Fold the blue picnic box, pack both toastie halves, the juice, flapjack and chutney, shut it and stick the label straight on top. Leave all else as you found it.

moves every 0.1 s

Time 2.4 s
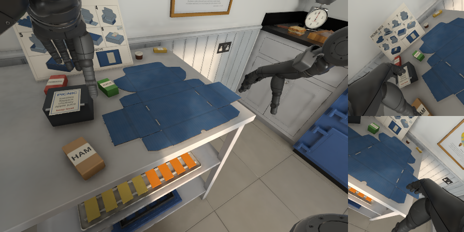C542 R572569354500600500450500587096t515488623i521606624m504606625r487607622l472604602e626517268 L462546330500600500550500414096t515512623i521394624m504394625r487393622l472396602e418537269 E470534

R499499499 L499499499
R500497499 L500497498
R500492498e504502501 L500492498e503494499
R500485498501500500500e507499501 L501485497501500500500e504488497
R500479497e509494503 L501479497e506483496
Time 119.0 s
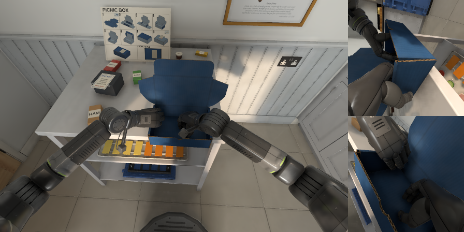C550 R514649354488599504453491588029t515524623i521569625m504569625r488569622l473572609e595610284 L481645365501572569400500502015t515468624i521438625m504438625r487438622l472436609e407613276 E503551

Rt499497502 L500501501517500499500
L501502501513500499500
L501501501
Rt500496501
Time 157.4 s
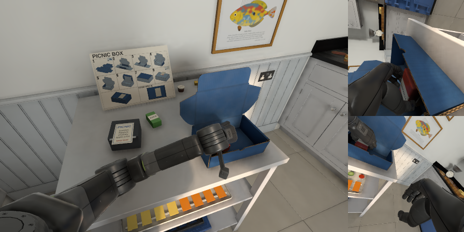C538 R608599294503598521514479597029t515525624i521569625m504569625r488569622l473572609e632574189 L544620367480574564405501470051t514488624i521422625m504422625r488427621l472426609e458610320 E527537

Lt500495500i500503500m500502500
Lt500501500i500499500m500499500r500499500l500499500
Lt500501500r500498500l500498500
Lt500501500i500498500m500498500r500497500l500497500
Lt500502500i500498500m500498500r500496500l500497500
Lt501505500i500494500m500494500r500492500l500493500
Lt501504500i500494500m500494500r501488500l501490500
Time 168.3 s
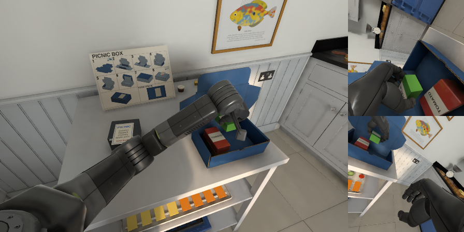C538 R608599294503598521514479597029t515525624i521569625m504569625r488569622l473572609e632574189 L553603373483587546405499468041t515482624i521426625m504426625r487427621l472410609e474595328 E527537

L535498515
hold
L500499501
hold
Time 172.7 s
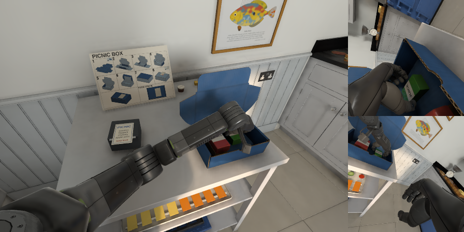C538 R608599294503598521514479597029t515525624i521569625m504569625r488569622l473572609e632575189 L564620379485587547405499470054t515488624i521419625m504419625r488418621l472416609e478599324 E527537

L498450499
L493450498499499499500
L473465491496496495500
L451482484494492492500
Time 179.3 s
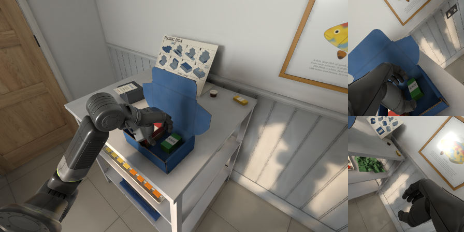C538 R608599294503598521514479597029t515525624i521569625m504569625r488569622l473572609e631575189 L490599352514598515431520431054t515488624i521419625m504419625r488418621l472416609e418614305 E527537

B505486510
B503492506
B502497503
B502497505
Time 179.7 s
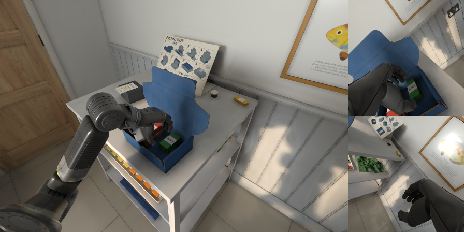C538 R608599294503598521514479597029t515525624i521569625m504569625r488569622l473572609e632575190 L490599352514598515431520431054t515488624i521419625m504419625r488418621l472416609e419614304 E527537

B504493513
B507488523
B510483532
L504499500500500500500 B514478541
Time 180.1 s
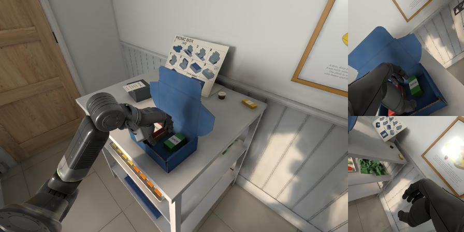C538 R608598294504598521514479597029t515525624i521569625m504569625r488569622l473572609e631574187 L491599352515598515431521431054t515488624i521419625m504419625r488418621l472416609e420614306 E527537

B516475549
B519471556
B522467563
B524465568
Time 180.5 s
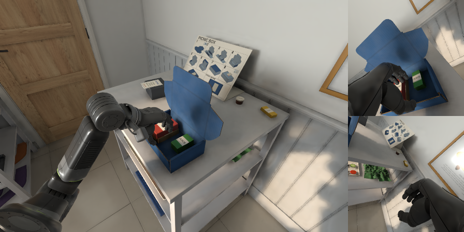C538 R608598294503598521514479597029t515525624i521569625m504569625r488569622l473572609e630574186 L491599352515598515431521431054t515488624i521419625m504419625r488418621l472416609e420614306 E527537

B526463575
B527461578
B527459580
B528458582
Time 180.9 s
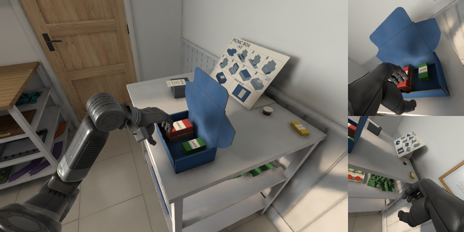C538 R608599294503598521514479597029t515525624i521569625m504569625r488569622l473572609e629574185 L491599352515598515431521431054t515488624i521419625m504419625r488418621l472416609e420614307 E527537

L500500501 B529459582
B529459582
B527460579
B526461576
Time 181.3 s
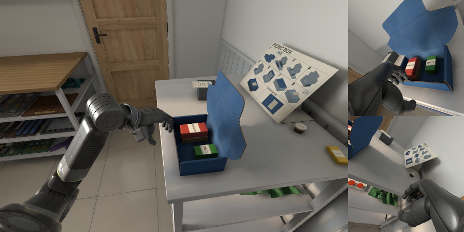C538 R608599294503598521514479597029t515525624i521569625m504569625r488569622l473572609e628574185 L490599352515598515431521431054t515488624i521419625m504419625r488418621l472416609e419614306 E527537

B525463573
B523466567
B521468562
B518472554
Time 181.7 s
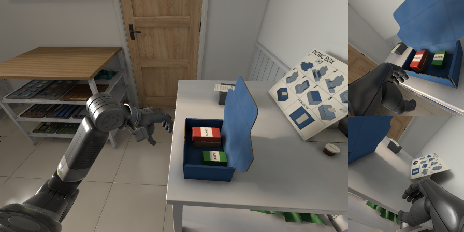C538 R608599294503598521514479597029t515525624i521569625m504569625r488569622l473572609e629575187 L490599352515598515431521431054t515488624i521419625m504419625r488418621l472416609e419614306 E527537

B516476547
B513480538
B510484529
B506489520
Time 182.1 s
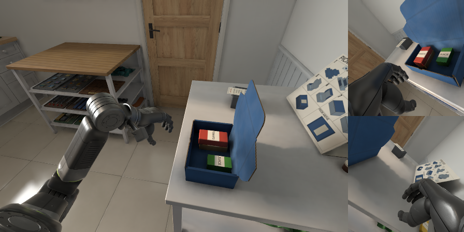C538 R608599294503598521514479597029t515525624i521569625m504569625r488569622l473572609e631575188 L490599352515598515431521431054t515488624i521419625m504419625r488418621l472416609e419614304 E527537

B503494512
hold
hold
hold
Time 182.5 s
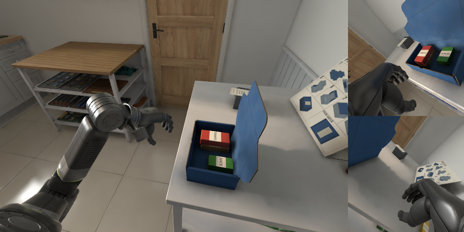C538 R608599294503598521514479597029t515525624i521569625m504569625r488569622l473572609e633575189 L491599352515598515431521431054t515488624i521419625m504419625r488418621l472416609e420614304 E527537

hold
hold
E498500
E482501
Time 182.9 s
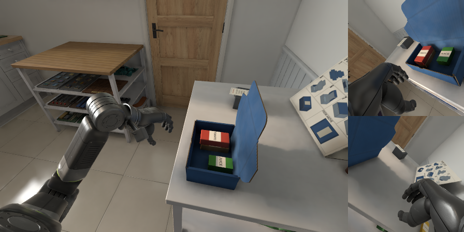C538 R608599294503598521514479597029t515525624i521569625m504569625r488569622l473572609e633574190 L490599352515598515431521430054t515488624i521419625m504419625r488418621l472416609e419614304 E527537

E453503
E418506
E391508
E379508
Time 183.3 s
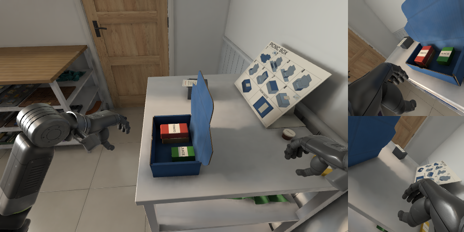C540 R580598326496598520480479596029t515525624i521569625m504569625r488569622l473572609e639574236 L450598340509598519459521411054t515488624i521419625m504419625r488418621l472416609e400613271 E507538

E386508
E410506
E446504
hold
